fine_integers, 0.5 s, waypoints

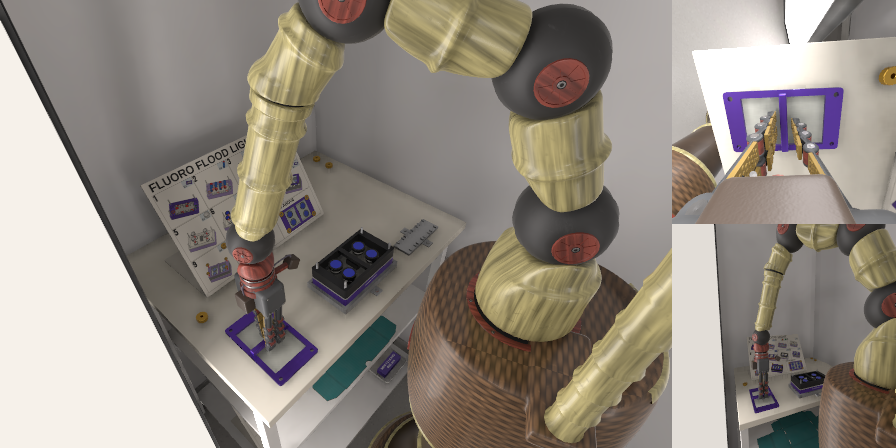R 488 110 30, 0 0 -100, 94 -35 -1, 24. Base. Camera 166 514 775, 29 -70 -66, -93 -38 0
48792,10961,2950,-25741,-17925,39,2362,0,0,0

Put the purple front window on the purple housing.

48726,10900,2686,-25745,-17927,43,733,2,-1,0
